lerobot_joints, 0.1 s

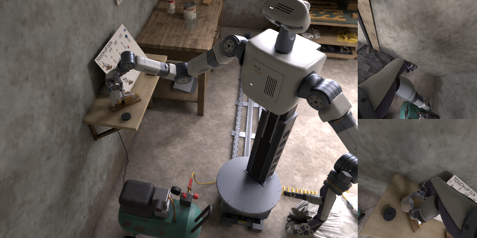R joints 28 40 17 84 7 -93 34, 528 -636 209, 0 1 -100, 49 -87 -1, 30, tips 15 15 124, 15 76 125, 6 44 64, -9 41 57, -21 40 52. L joints -4 55 33 125 -118 82 -73, 492 411 352, 61 -64 -47, -45 -76 46, 96, tips 15 12 123, 21 -106 124, 4 -106 125, -13 -107 122, -28 -104 102. Torso joints 812. Base. Camera 984 483 1215, -42 -53 -74, -76 65 -3
{"right_j1.pos": 27.6, "right_j2.pos": 40.4, "right_j3.pos": 17.1, "right_j4.pos": 84.3, "right_j5.pos": 6.6, "right_j6.pos": -92.9, "right_j7.pos": 33.7, "right_grip.pos": 31, "right_thumb_x.pos": 14.9, "right_thumb_y.pos": 15.2, "right_thumb_z.pos": 124.1, "right_index_x.pos": 15.0, "right_index_y.pos": 76.3, "right_index_z.pos": 125.2, "right_middle_x.pos": 6.2, "right_middle_y.pos": 43.6, "right_middle_z.pos": 64.3, "right_ring_x.pos": -9.5, "right_ring_y.pos": 40.5, "right_ring_z.pos": 57.4, "right_little_x.pos": -21.0, "right_little_y.pos": 39.8, "right_little_z.pos": 52.3, "left_j1.pos": -3.7, "left_j2.pos": 55.4, "left_j3.pos": 32.7, "left_j4.pos": 125.5, "left_j5.pos": -118.1, "left_j6.pos": 81.8, "left_j7.pos": -73.2, "left_grip.pos": 100, "left_thumb_x.pos": 15.1, "left_thumb_y.pos": 12.0, "left_thumb_z.pos": 123.1, "left_index_x.pos": 21.1, "left_index_y.pos": -105.7, "left_index_z.pos": 124.2, "left_middle_x.pos": 4.0, "left_middle_y.pos": -106.2, "left_middle_z.pos": 125.3, "left_ring_x.pos": -12.5, "left_ring_y.pos": -106.9, "left_ring_z.pos": 121.5, "left_little_x.pos": -28.1, "left_little_y.pos": -104.4, "left_little_z.pos": 102.2, "t1.pos": 812.4, "forward.pos": 0.0, "left.pos": 0.0, "turn_left.pos": 0.0}

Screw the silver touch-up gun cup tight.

{"right_j1.pos": 37.2, "right_j2.pos": 35.9, "right_j3.pos": 11.1, "right_j4.pos": 76.0, "right_j5.pos": -12.5, "right_j6.pos": -103.8, "right_j7.pos": 56.9, "right_grip.pos": 16, "right_thumb_x.pos": 15.9, "right_thumb_y.pos": 23.2, "right_thumb_z.pos": 123.1, "right_index_x.pos": 16.0, "right_index_y.pos": 69.3, "right_index_z.pos": 124.2, "right_middle_x.pos": 6.2, "right_middle_y.pos": 44.6, "right_middle_z.pos": 62.7, "right_ring_x.pos": -9.6, "right_ring_y.pos": 40.7, "right_ring_z.pos": 56.9, "right_little_x.pos": -20.5, "right_little_y.pos": 39.8, "right_little_z.pos": 52.3, "left_j1.pos": -3.7, "left_j2.pos": 55.4, "left_j3.pos": 32.7, "left_j4.pos": 125.5, "left_j5.pos": -118.1, "left_j6.pos": 81.8, "left_j7.pos": -73.2, "left_grip.pos": 100, "left_thumb_x.pos": 15.0, "left_thumb_y.pos": 12.0, "left_thumb_z.pos": 123.1, "left_index_x.pos": 21.1, "left_index_y.pos": -105.6, "left_index_z.pos": 124.2, "left_middle_x.pos": 3.9, "left_middle_y.pos": -106.2, "left_middle_z.pos": 125.3, "left_ring_x.pos": -12.6, "left_ring_y.pos": -106.9, "left_ring_z.pos": 121.5, "left_little_x.pos": -28.2, "left_little_y.pos": -104.4, "left_little_z.pos": 102.2, "t1.pos": 812.4, "forward.pos": 0.0, "left.pos": 0.1, "turn_left.pos": 0.0}
